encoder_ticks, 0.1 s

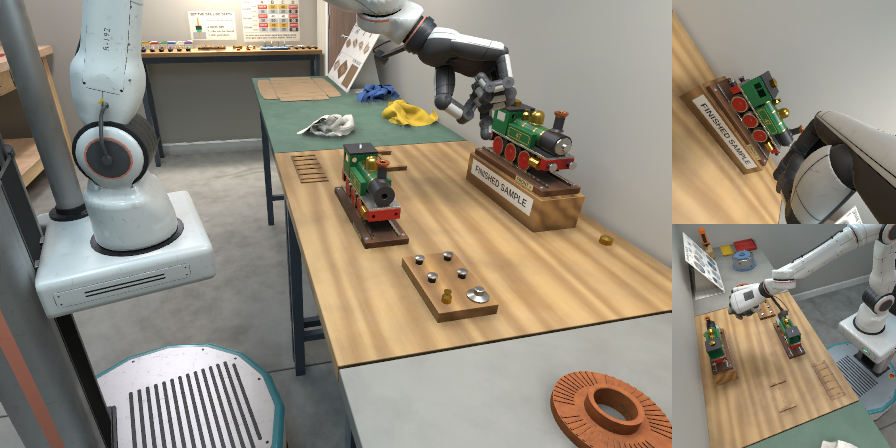R joints 15 6 106 -61 28 22, 673 -258 1035, 8 -51 -86, 97 -17 19, 0, tips 30 63 114, 24 68 177, 8 62 105, -14 57 94, -32 55 85. Torso joints 422. Base. Camera 89 -829 1260, 39 79 -48, 90 -44 1
2217,2119,3249,1358,2367,2300,0,30,63,114,24,68,177,8,62,105,-14,57,94,-32,55,85,422,0,0,2048

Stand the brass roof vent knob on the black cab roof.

2276,2157,3171,1588,2305,2115,0,30,63,114,25,69,177,8,62,106,-14,57,94,-32,55,85,422,0,0,2048
